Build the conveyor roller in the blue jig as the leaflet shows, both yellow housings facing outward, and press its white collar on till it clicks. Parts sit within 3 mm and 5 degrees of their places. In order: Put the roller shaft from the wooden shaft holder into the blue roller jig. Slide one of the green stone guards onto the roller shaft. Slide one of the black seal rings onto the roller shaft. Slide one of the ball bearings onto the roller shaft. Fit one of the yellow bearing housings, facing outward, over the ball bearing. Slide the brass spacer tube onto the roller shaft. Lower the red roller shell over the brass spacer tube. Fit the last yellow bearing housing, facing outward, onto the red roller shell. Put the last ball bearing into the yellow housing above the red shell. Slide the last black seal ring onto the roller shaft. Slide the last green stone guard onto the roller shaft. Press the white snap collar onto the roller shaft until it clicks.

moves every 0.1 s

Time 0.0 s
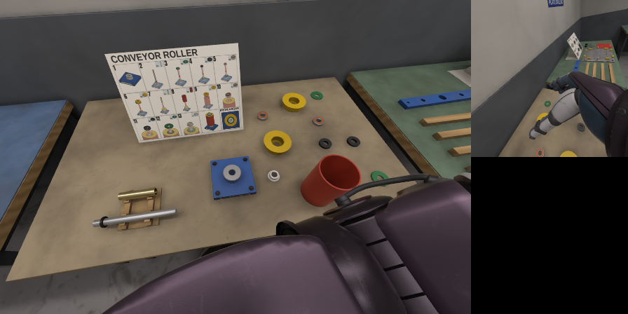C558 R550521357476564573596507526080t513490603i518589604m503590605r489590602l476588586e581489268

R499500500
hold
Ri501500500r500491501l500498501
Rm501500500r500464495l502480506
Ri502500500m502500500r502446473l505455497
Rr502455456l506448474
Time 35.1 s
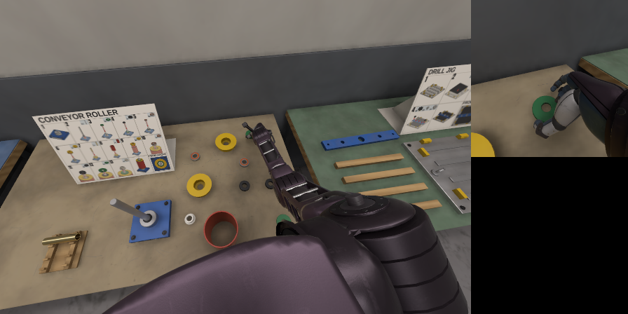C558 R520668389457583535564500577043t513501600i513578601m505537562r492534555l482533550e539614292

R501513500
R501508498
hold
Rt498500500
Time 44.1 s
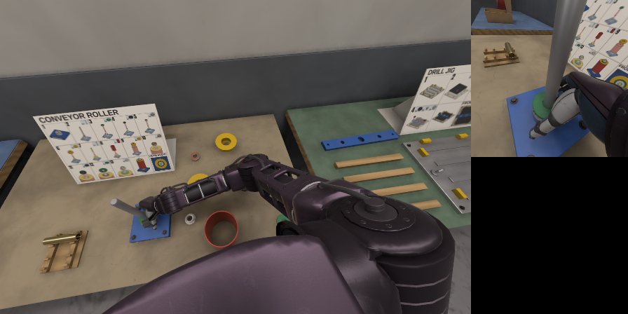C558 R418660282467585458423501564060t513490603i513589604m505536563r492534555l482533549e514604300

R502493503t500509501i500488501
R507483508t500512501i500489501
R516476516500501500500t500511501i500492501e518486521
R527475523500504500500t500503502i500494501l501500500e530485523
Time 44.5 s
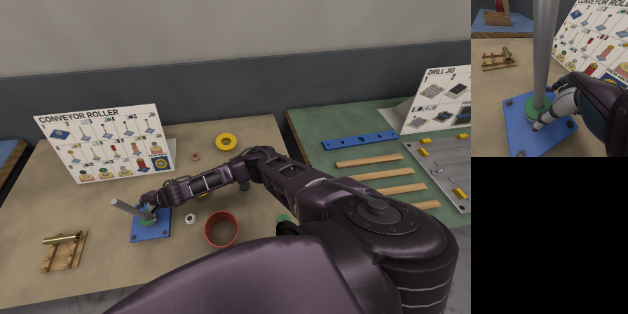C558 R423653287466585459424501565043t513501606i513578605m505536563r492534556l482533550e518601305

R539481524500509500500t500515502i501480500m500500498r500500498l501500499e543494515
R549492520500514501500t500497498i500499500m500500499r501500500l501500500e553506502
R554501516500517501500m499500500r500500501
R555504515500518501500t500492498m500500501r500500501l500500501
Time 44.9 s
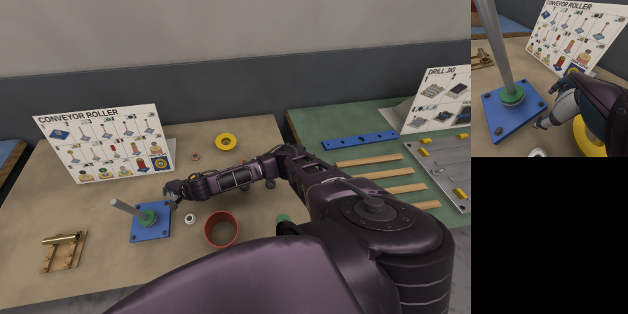C558 R443649295458584467439500579041t513501605i513574606m505536562r492534556l483533550e539602307

R554505514500519500500t500499499
R553505514500519500500t500512501i501486500m500500499r500500499l500500499e551503482
R554505514500519500500t500501500i500499500m500500501r500500499l500501500e550498482
R555505515500519501500t500499500i500503500m500500501r499500500l500501500e548495480
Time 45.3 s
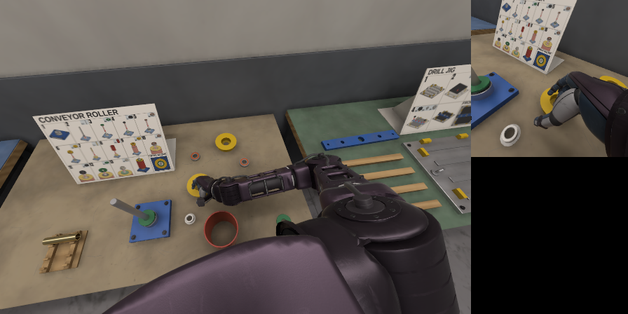C558 R466651302450584480462500593035t513506605i513570606m505536562r492534555l482533550e561603300

R554505514500519501500t500495499m500500501r500500501l500500501e546493478
R553505514500519501500e542490478
R553506513500518500500e539487479
R553508511500518500500e536485480
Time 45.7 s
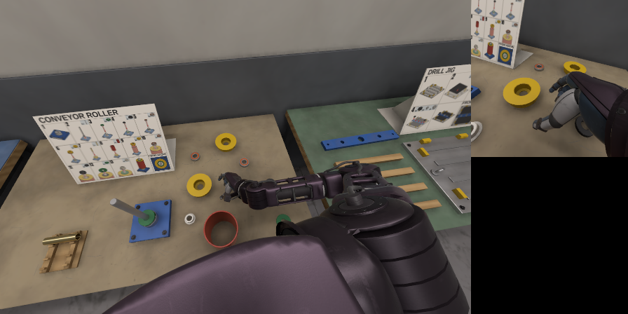C558 R489653309445584494489500599042t513502605i513577606m505536563r492534556l482533551e578599291

R553509509500518500500e532485480
R551510507500518501500e528485481
R543510505500515501500e521486485
R532508504500511500500
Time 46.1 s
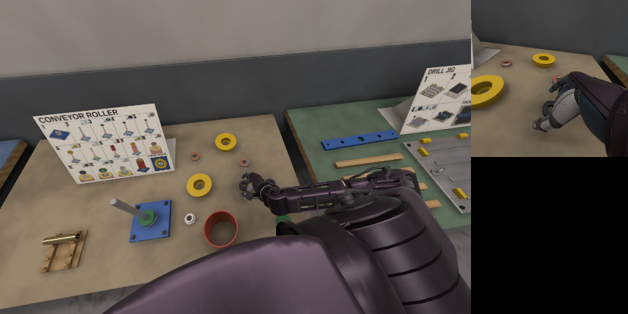C558 R509657312444583506512500599042t513502604i513577606m505536563r492534556l482533551e590593283

R519505502500507499500
R507502501
hold
R499500500
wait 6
R498501500
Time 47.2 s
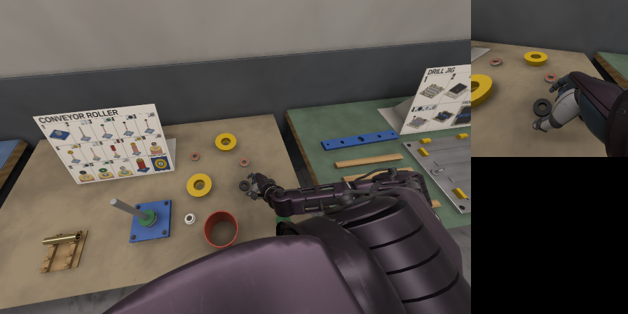C558 R512658313445583509516500599042t513502604i513577606m505536563r492534556l482533551e592591282

hold
hold
R499501502
R496508508
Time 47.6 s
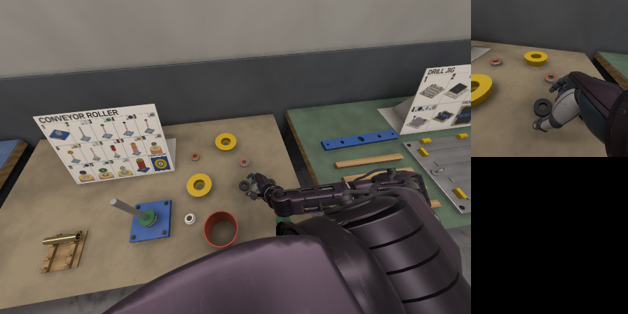C558 R512658313445583509516500599042t513502604i513577606m505536563r492534556l482533551e592592282

R494516513
R494521513
R496521508
R498519504
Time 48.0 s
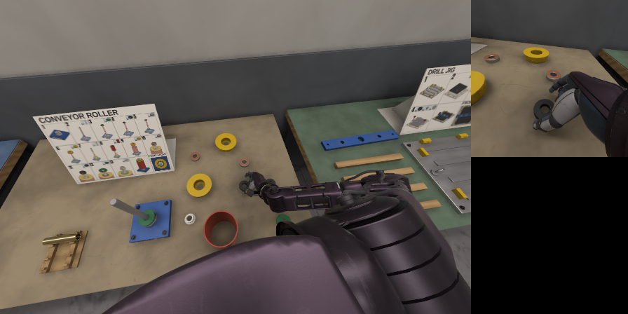C558 R510666318445583509516500599042t513502604i513577606m505536563r492534556l482533551e588597282

R499516501
R499509499
hold
R499500500
hold
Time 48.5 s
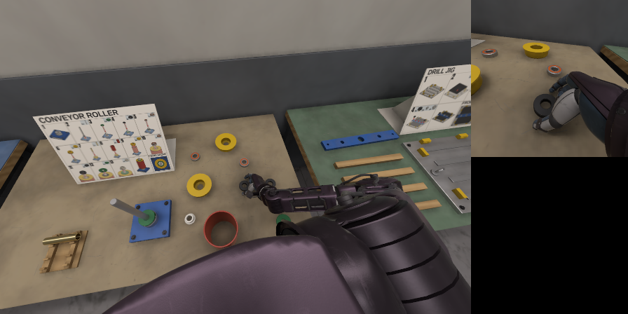C558 R510671318445583509516500599042t513502604i513577606m505536563r492534556l482533551e586599281

Rt500505500i500496500
hold
Rt500505500
Rt500504500i500496500
Rt500504500i500496500
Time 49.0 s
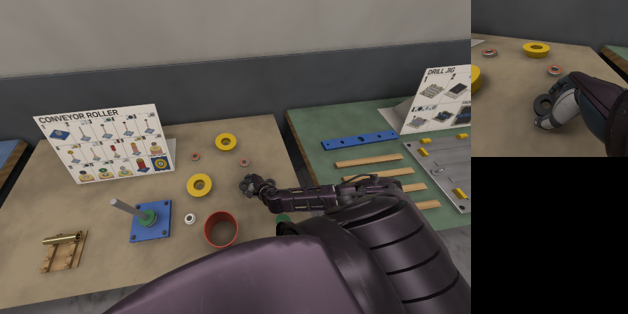C558 R510671318445583509516500599034t513507604i513572606m505536563r492534556l482533551e586599281

hold
Rt500504500i500496500
Rt500504500i500496500
Rt500504500i500496500
Rt500504500i500495500
Rt500503500i500496500m500500499r500500499l500500499
Rt500510499i501490499m500500498r500500498l500500498
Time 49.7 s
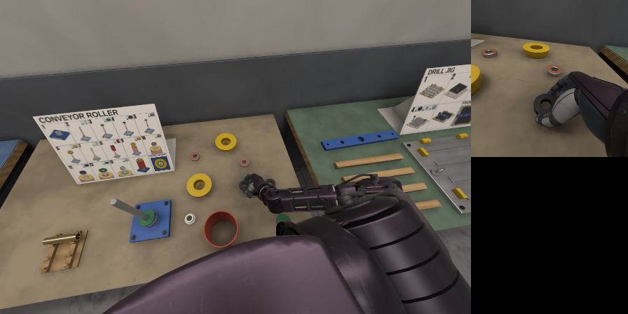C558 R510671318445583509516500599028t513511605i513567606m505536563r492534556l482533550e586599281

Rt501517497i502484497m500500497r500500497
Rt501518497i502482496l501500498
Rt501520496i502481496m500500497r500500498l501500498
Rt501517497i501484497m500500497r500500498
Rt500511499i500490499r500500498l500500498
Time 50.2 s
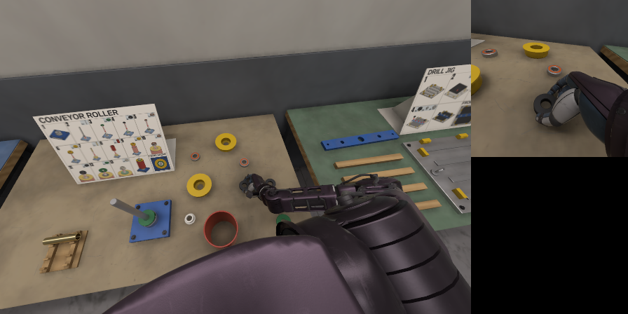C558 R510671318445583509516500599025t513513604i513565605m505537558r492534552l483533547e586599281

Rt500509499i500492499m500500497r500500498l500500498
Rr500500498
R499498500i501491499m500500497r500500498l500501498
R498488499r500501498
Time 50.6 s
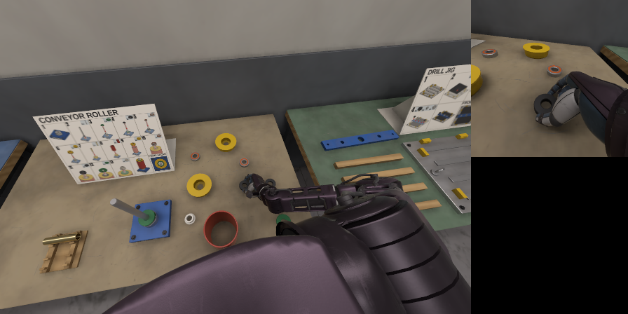C558 R510670318445583509516500599026t513512605i513566606m505537555r492533550l482533545e586599281

R495477499501499500500e506489507
R484468496500494500500m500501499l500501499e504488512
R471465492500489500500e498492514
R462463490500486500500t501510499i501490499r499501499l500501499e492496516
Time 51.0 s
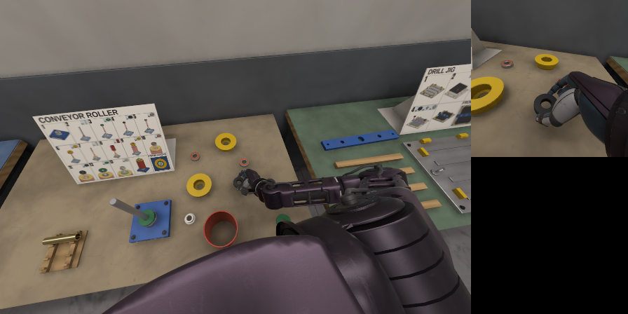C558 R502656316445583504506500600026t513512605i513566606m505537554r492534549l482535544e587595285

R457464488500485500500t501512498i501488498e487499519
R456464488500484500500t501514498i501486498m500500499
R456465488500484500500t501516497i501484497r500501499
R456464489500484500500t501518497i501482497
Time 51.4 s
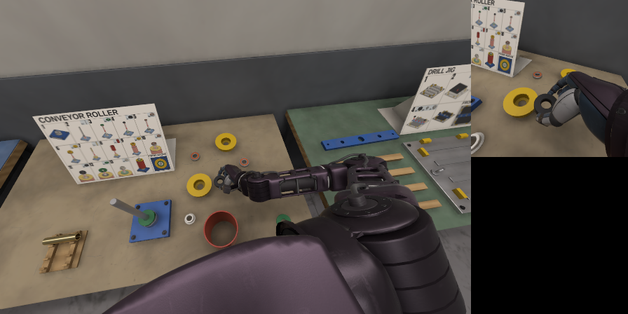C558 R483641310445583491483499599026t513513604i512566605m505538553r491536548l482535543e580595294

R456464488500484500500t502519496i502481496e470498528
R456464488500484500500
R456464488500484500500
R456464488500484500500
